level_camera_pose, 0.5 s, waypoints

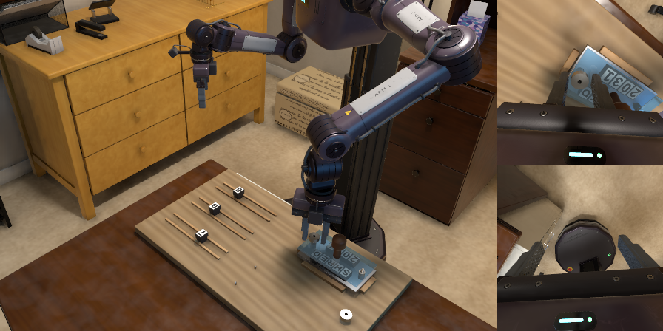R -140 764 1404, 0 100 0, -1 0 100, 110. L 161 822 826, 0 100 0, 96 0 -27, 33. Base. Camera 1656, 0 60 80, 100 -1 0
R465691601500600500499500600110 L540705456500600500596500473033 B500500500

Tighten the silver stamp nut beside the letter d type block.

L540705457500600500599500484016
